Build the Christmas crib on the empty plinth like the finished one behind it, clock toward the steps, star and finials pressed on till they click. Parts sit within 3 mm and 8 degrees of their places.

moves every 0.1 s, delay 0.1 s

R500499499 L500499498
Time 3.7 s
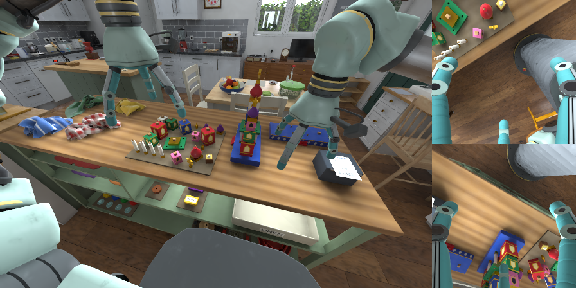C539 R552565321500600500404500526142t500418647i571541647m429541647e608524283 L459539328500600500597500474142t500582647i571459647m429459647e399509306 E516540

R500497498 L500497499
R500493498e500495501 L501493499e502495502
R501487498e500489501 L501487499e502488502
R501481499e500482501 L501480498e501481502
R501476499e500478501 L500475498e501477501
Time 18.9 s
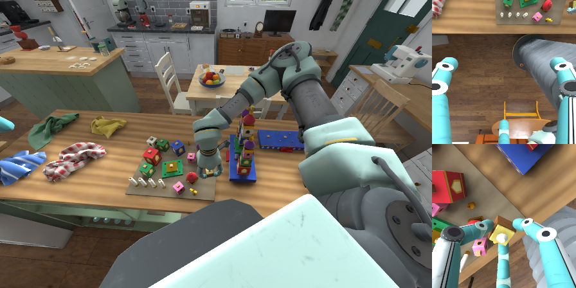C549 R492632324500600501519501402034t500474647i522512650m478512651e548540347 L403536278500600500590500544142t500582647i571459647m429459647e372506222 E474549

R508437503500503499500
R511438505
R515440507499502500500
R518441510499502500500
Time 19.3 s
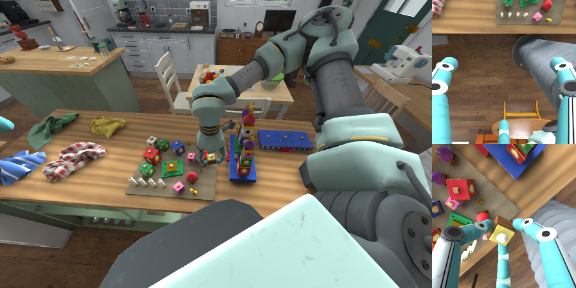C549 R495609326500600501516501401034t500474647i522512650m478512651e556524343 L403536278500600500590500545142t500582647i571459647m429459647e372506222 E474549

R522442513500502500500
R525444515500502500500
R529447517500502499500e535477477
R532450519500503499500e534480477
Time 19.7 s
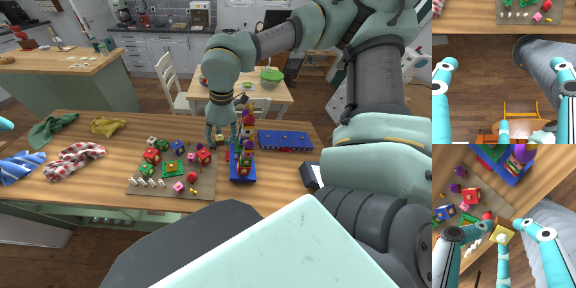C549 R503587331500600500514500401034t500474647i522512650m478512651e570513336 L403536278500600500590500545142t500582647i571459647m429459647e372506222 E474549

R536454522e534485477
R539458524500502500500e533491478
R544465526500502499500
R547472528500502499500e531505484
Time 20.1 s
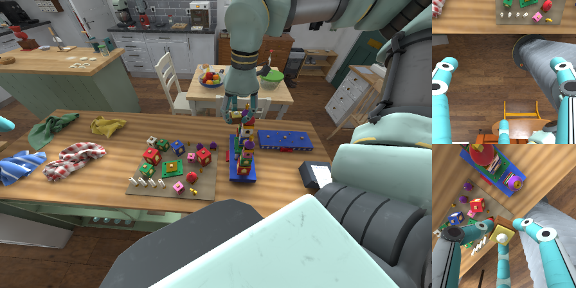C549 R516571340500600500511500401034t500474647i522512650m478512651e584508327 L403536278500600500590500544142t500582647i571459647m429459647e372506222 E474549

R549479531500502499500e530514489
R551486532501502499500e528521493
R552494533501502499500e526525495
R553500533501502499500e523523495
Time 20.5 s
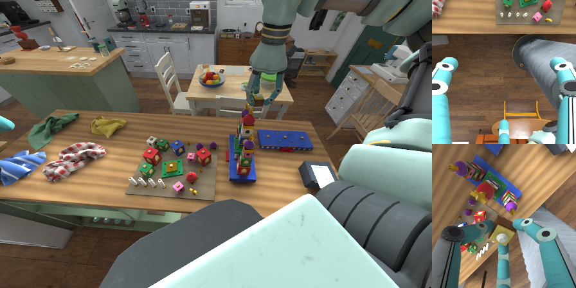C549 R534564352500600500508500400034t500474647i522512650m478512651e596512322 L403536278500600500590500545142t500582647i571459647m429459647e372506222 E474549

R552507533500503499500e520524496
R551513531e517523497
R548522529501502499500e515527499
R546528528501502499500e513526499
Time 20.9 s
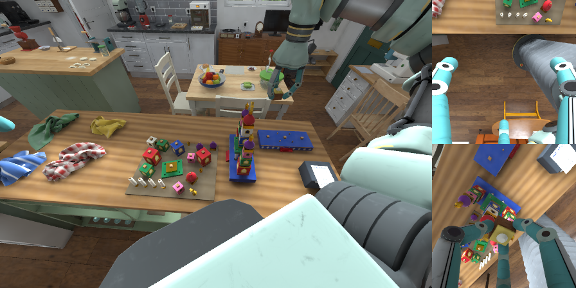C549 R553567364500600499505499400034t500474647i522512650m478512651e605521319 L403536278500600500590500545142t500582647i571459647m429459647e371506222 E474549

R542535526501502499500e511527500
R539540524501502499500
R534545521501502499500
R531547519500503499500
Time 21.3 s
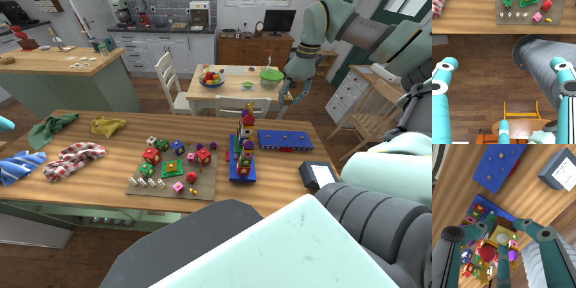C549 R569581374501600500502500400034t500474647i522512650m478512651e610531318 L403536278500600500590500545142t500582647i571459647m429459647e371506222 E474549

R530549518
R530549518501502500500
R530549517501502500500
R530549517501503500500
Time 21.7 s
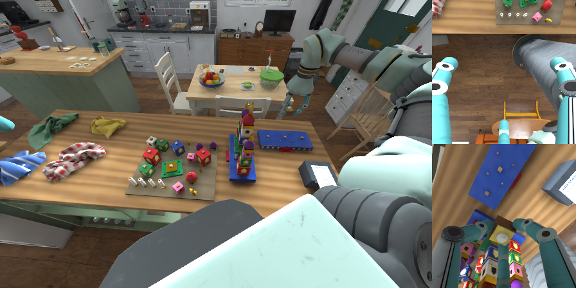C549 R580600382501600500500500400034t500474647i522512650m478512651e612539319 L403536278500600500590500545142t500582647i571459647m429459647e371506222 E474549

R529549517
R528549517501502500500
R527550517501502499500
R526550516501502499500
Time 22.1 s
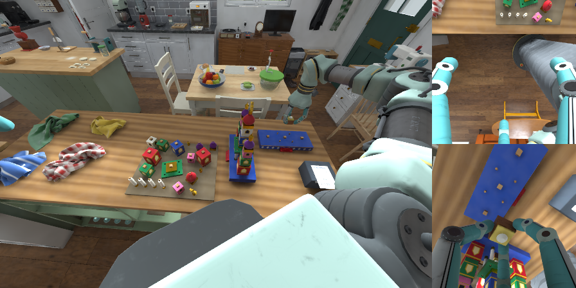C549 R590617388501600499497499400034t500474647i522512650m478512651e610546322 L403536278500600500590500545142t500582647i571459647m429459647e371506222 E474549

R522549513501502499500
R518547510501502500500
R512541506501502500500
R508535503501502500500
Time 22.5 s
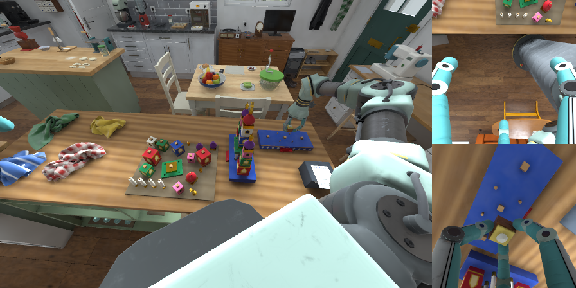C549 R599638394501600499494499400034t500474647i522512650m478512651e604554327 L403536278500600500590500545142t500582647i571459647m429459647e371506221 E474549

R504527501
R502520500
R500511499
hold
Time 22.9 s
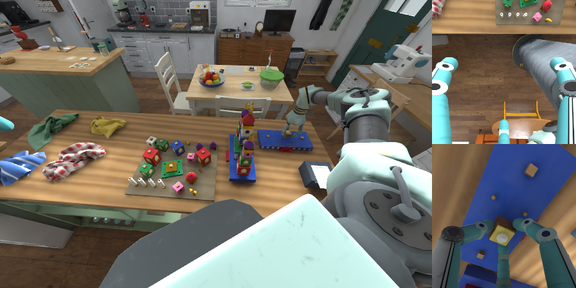C549 R601649396501600500493500400034t500474647i522512650m478512651e600560330 L403536278500600500590500545142t500582647i571459647m429459647e371506221 E474549

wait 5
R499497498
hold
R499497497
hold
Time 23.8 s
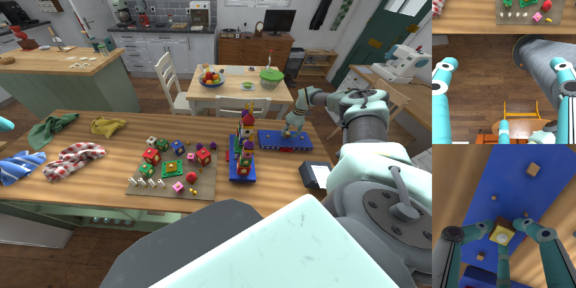C549 R601649396501600500493500400034t500474647i522512650m478512651e599561330 L403536278500600500590500545142t500582647i571459647m429459647e371506221 E474549

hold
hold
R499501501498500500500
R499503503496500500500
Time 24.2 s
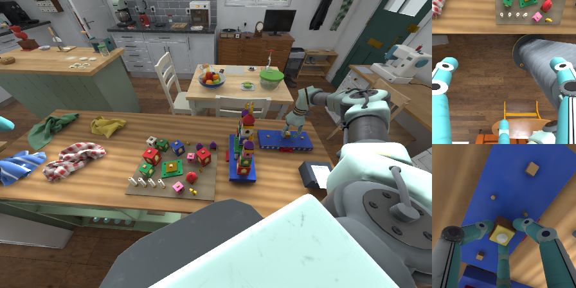C549 R601649395501600500492500400034t500474647i522512650m478512651e600561330 L403536278500600500590500545142t500582647i571459647m429459647e371506222 E474549

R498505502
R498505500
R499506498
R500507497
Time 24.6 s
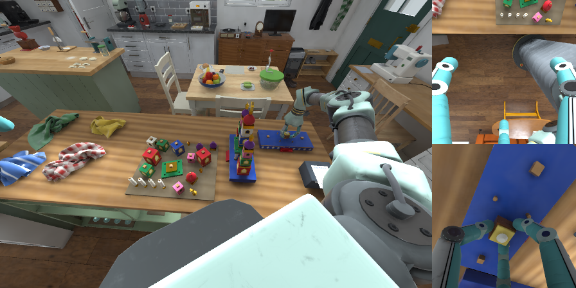C549 R601652396501600496493496400034t500474647i522512650m478512651e594564333 L403536278500600500590500545142t500582647i571459647m429459647e372506221 E474549

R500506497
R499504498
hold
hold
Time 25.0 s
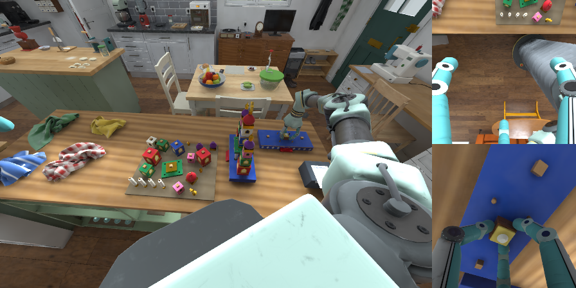C549 R601654396501600497492497400034t500475647i522512650m478511651e593566334 L403536278500600500590500545142t500582647i571459647m429459647e371506222 E474549

R499498498
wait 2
Rt500499500i496499499m504499499
Rt500501500i500500501m501500500
Rt500499500i501501500m499501500
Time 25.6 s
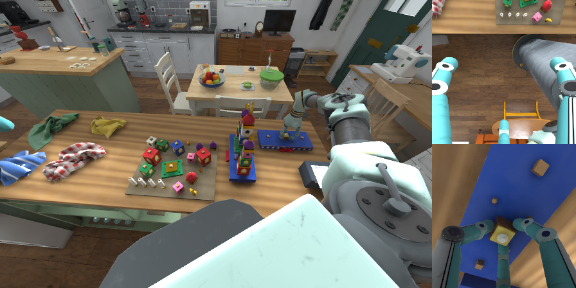C549 R601655396501600496493497400034t500475647i522512650m478511651e593567334 L403536278500600500590500545142t500582647i571459647m429459647e371506222 E474549

Rt500497500i502502500m497502500
Rt500496500i503502499m496502499
Rt500492500i508505498m492505498
Rt500491500i508505497m492505497
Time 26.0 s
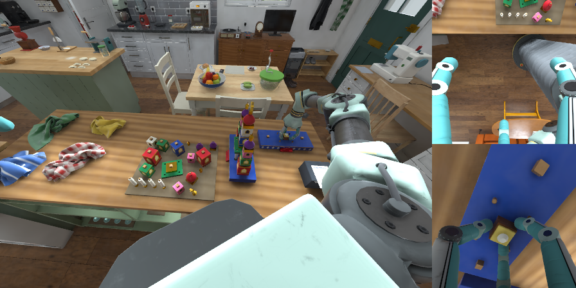C549 R601655396501600496493497400041t500471647i525513650m475513650e593567334 L403536278500600500590500545142t500582647i571459647m429459647e371506221 E474549

Rt500495500i505503497m495504497
Rt500501500i501501498m499501498
Rt500503500i499500499m501500499
R500492498
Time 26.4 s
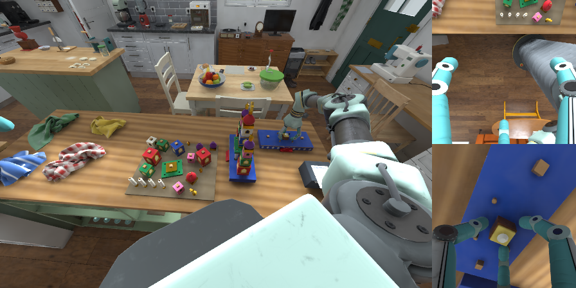C549 R601655396501600496493497400053t500466647i530517647m470517647e593567334 L403536278500600500590500545142t500582647i571459647m429459647e371506221 E474549

R500480498i498500500m501500500
R499464498
R499450497m501500500
R497441496500499500500
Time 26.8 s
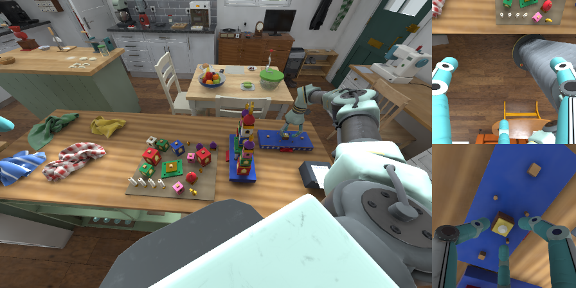C549 R601649396501600497492497400051t500467647i529517647m471517647e596562333 L403536278500600500590500545142t500582647i571459647m429459647e371506221 E474549

R494437495
R489437493500498500500
R484438491
R478441489
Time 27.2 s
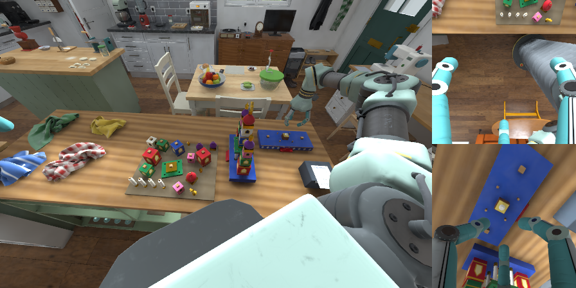C549 R598624395501600497494497400050t500467647i528517647m471517647e603550328 L403536278500600500590500545142t500582647i571459647m429459647e371506221 E474549

R474443487500499500500
R469446485
R465449482
R462451481499499500500
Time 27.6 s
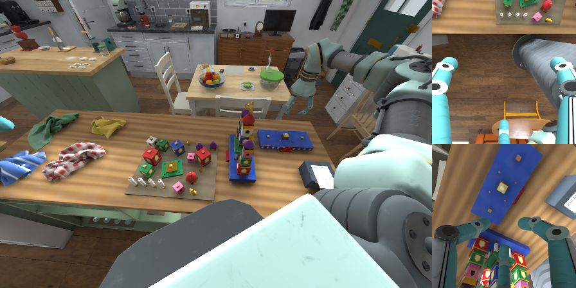C549 R590606391501600498495498400050t500467647i528517647m471517647e607542324 L403536278500600500590500545142t500582647i571459647m429459647e371506222 E474549

R460452480500498501500
R459453481
R459454480
R458456480499499500500
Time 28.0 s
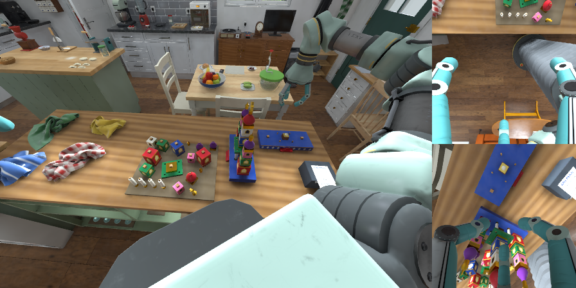C549 R574586384501600498497498400050t500467647i528517647m471517647e607535323 L403536278500600500590500545142t500582647i571459647m429459647e371506222 E474549

R456458478
R452463477500498500500
R450468476
R447474475
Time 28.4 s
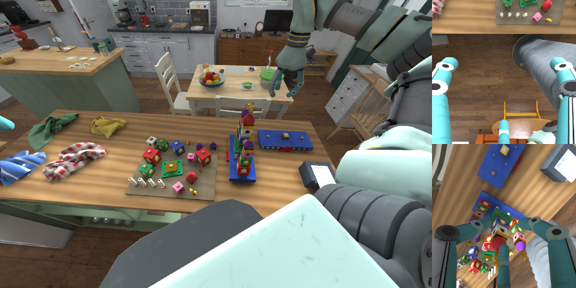C549 R557572376501600498499498400050t500467647i528517647m471517647e602527324 L403536278500600500590500545142t500582647i571459647m429459647e372506222 E474549

R445480474500499500500
R444487473
R443493473500498501500
R443499473
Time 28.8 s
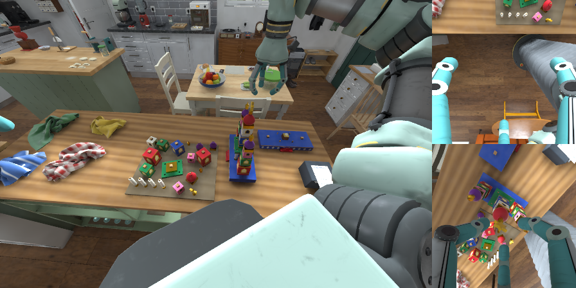C549 R540566368502600499500499400050t500467647i528517647m471517647e594521328 L403536278500600500590500545142t500582647i571459647m429459647e372506222 E474549

R444505473
R445511473500499501500
R446516474
R447522475500499500500
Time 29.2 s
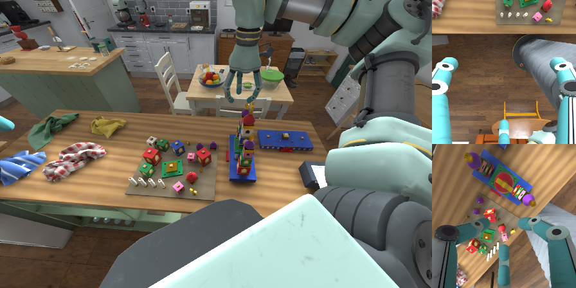C549 R516568357501600499502499400050t500467647i528517647m471517647e583520334 L403536278500600500590500545142t500582647i571459647m429459647e372506222 E474549

R449527476500499500500
R452532477500498501500
R455535478
R457538479
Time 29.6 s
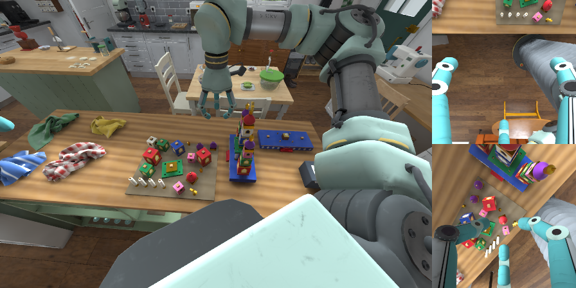C549 R499577350501600499503499400050t500467647i528517647m471517647e568524341 L403536278500600500590500545142t500582647i571459647m429459647e372506222 E474549

R458540479500499501500
R458540480
R458540479
R458540480501499500500
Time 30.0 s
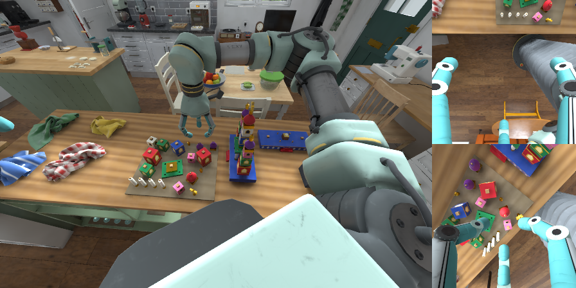C549 R481594341501600499504499400050t500467647i528517647m471517647e553533346 L403536278500600500590500545142t500582647i571459647m429459647e372506222 E474549

R458541480501498500500
R458540480
R458540480500499501500
R458540480
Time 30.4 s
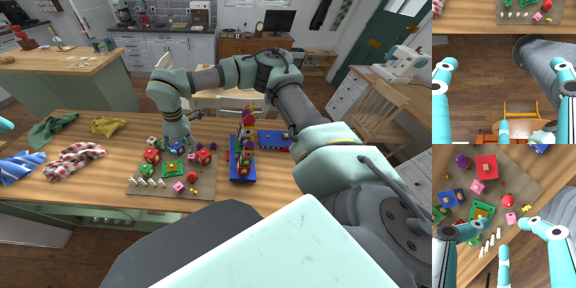C549 R465610334501600499506499400050t500467647i528517647m471517647e535543347 L403536278500600500590500545142t500582647i571459647m429459647e372506222 E474549

R459540480500499501500
R460539480501498501500
R462538481
R466536483
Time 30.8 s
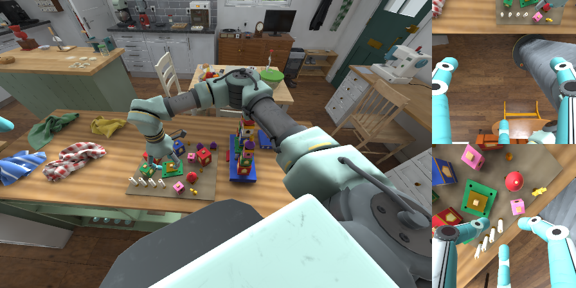C549 R449625326501600500508499400050t500467647i528517647m471517647e518554344 L403536278500600500590500545142t500582647i571459647m429459647e372506221 E474549

R472532486501499501500
R479527489
R486522492
R492516495
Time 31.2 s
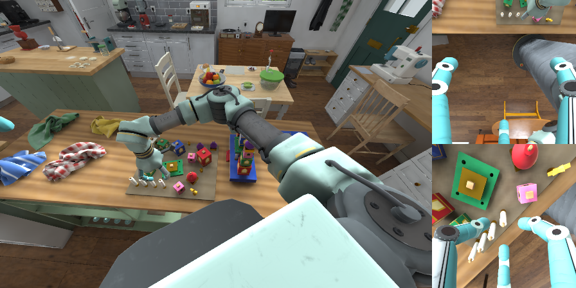C549 R439636322501600500509500400050t500467647i528517647m471517647e506563338 L403536278500600500590500545142t500582647i571459647m429459647e373506222 E474549

hold
hold
hold
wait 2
R502499500
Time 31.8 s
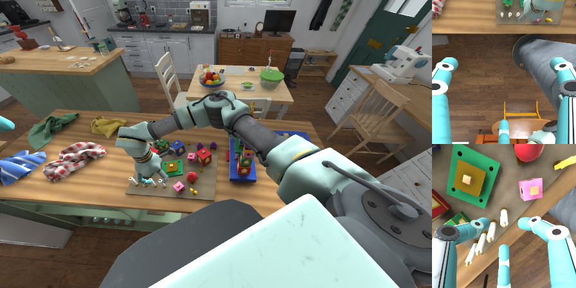C549 R437641321500600500509500400050t500467647i528517647m471517647e504566337 L403536278500600500590500545142t500582647i571459647m429459647e372506222 E474549

R503499501
hold
R503499500
hold
hold
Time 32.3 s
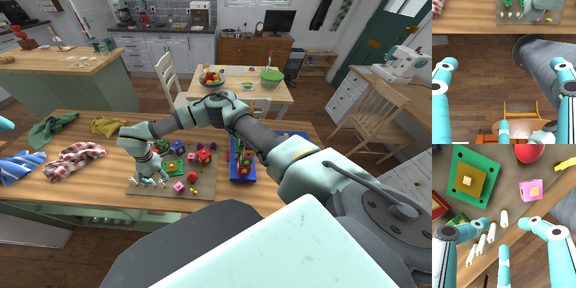C549 R437641321500600500509500400050t500467647i528517647m471517647e504566337 L403536278500600500590500545142t500582647i571459647m429459647e372506222 E474549

hold
R501507499t500506500i495497500m505497500
R501515499
R502520499i495497500m505497500
R501519499t500503499i496497498m504498499
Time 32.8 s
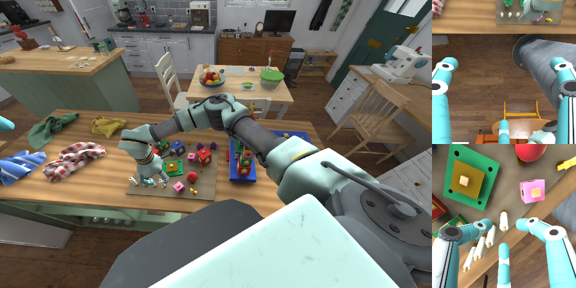C549 R437643321500600500509500400043t500471647i525515647m474515647e504568336 L403536278500600500590500545142t500582647i571459647m429459647e372506222 E474549

R501516499499501500500t500508497i490494496m510494496
R501511499t500501500i499499500m501499500
R502506499
hold
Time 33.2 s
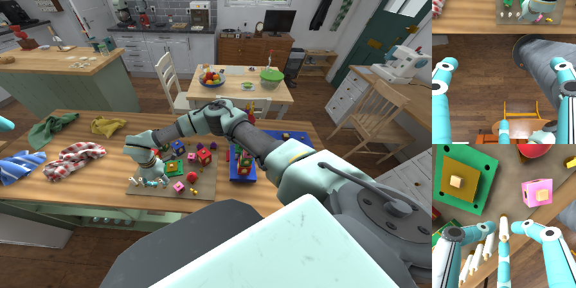C549 R437650321501600499508499400029t500477646i519511645m480511645e504572335 L403536278500600500590500545142t500582647i571459647m429459647e373506222 E474549

hold
Ri501501500
hold
Rt500504500i496498500m504498500
Rt500505500
Rt500505500i495497500m505497500
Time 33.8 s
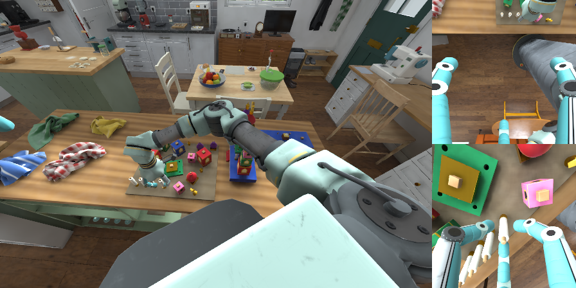C549 R437651321501600499508499400032t500476647i521512647m479512647e504573335 L403536278500600500590500545142t500582647i571459647m429459647e373506222 E474549

Rt500505500i495497500m505497500
Rt500505500i495497500m505497500
Rt500505500i495497500m505497500
Rt500505500i495497500m505497500
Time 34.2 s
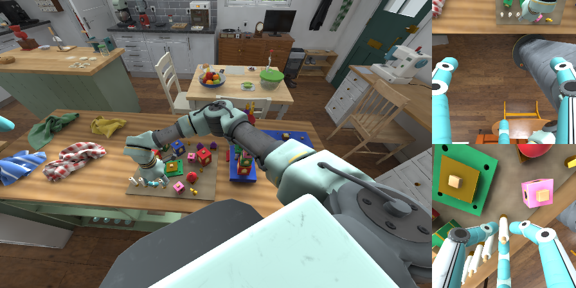C549 R437651321501600499508499400019t500482647i515509647m485509647e504573335 L403536278500600500590500545142t500582647i571459647m429459647e373506222 E474549

Rt500505500i495497500m505497500
Rt500505500i495497500m505497500
Rt500503498i495497497m504497497
Rt500508495i488493492m512493492
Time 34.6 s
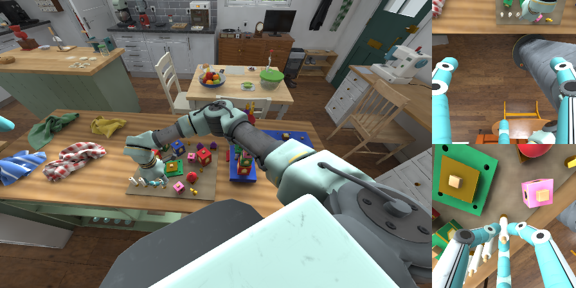C549 R437651321500600500508499400012t500486647i512507648m488507648e504573335 L403536278500600500590500545142t500582647i571459647m429459647e373506222 E474549

Rt500514492i481489487m519489487
Rt500516491i480488486m520489486
Ri481489487m520489487
hold
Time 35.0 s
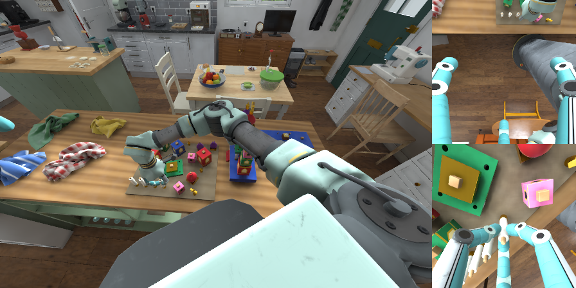C549 R437651321501600499508499400009t500487646i510506646m489506646e504573335 L403536278500600500590500545142t500582647i571459647m429459647e373506222 E474549

Rm519489488
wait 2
R502483500
R504467500
R508449502
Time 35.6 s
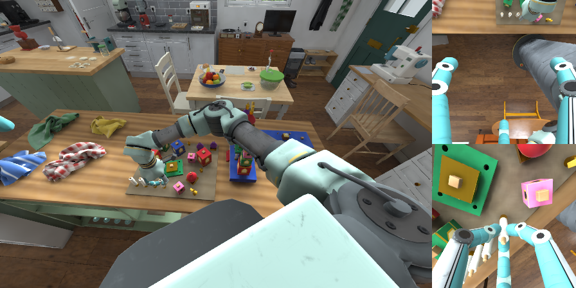C549 R437650321501600499508499400009t500487646i510506646m489506646e504572335 L403536278500600500590500545142t500582647i571459647m429459647e373506222 E474549

R513443504
R520439507500501500500
R526441510
R532444512500501500500
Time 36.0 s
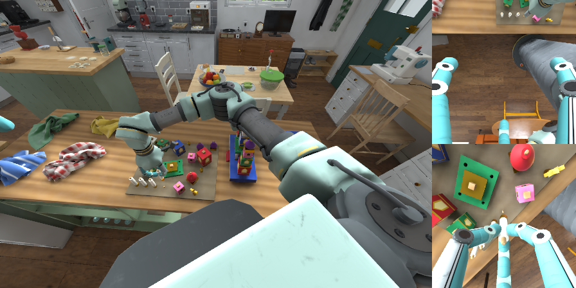C549 R441630322500600500508500400009t500487646i510506646m489506646e509558340 L403536278500600500590500545142t500582647i571459647m429459647e373506222 E474549

R537448515
R542452517500501500500
R544454518
R545456518
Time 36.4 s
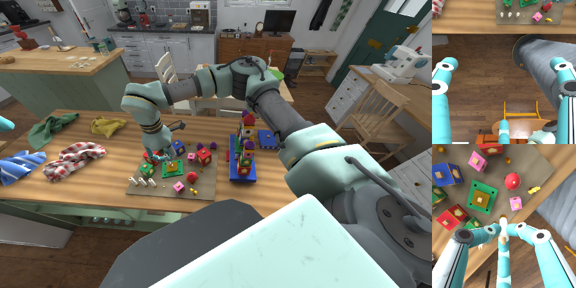C549 R454610328500600500507500400009t500487646i510506646m489506646e522545345 L403536278500600500590500545142t500582647i571459647m429459647e372506222 E474549

R546457518500501499500
R547457518
R546457519
R546457519500501500500
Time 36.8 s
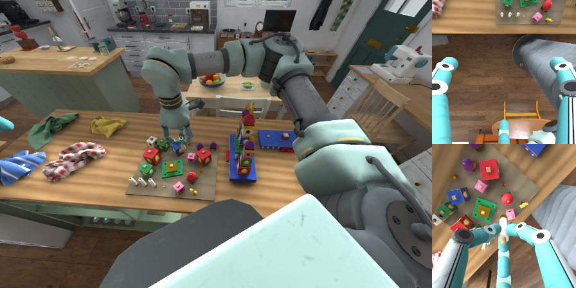C549 R470594335500600500506500400009t500487646i510506646m489506646e540534346 L403536278500600500590500545142t500582647i571459647m429459647e372506221 E474549

R546457519
R546457518500502500500
R546457518
R546458518
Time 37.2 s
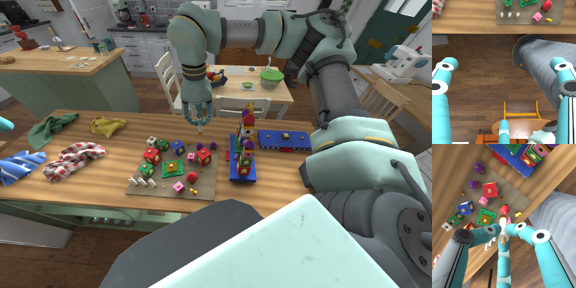C549 R485581342500600500505500400009t500487646i510506646m489506646e558524343 L403536278500600500590500545142t500582647i571459647m429459647e372506221 E474549

R547459519500501499500
R549461520
R550464521500501499500
R553470521
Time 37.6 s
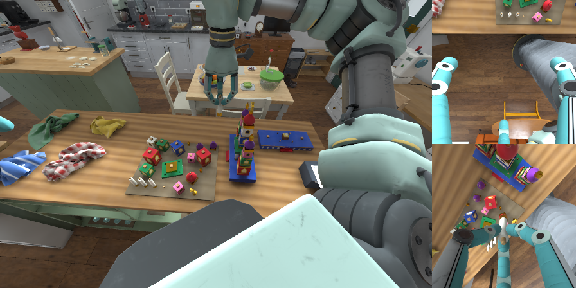C549 R504564350500600500503500400009t500487646i510506646m489506646e572517337 L403536278500600500590500545142t500582647i571459647m429459647e372506222 E474549

R555475522500501500500
R557482523i482488487
R558488524500501499500
R559496524500501499500
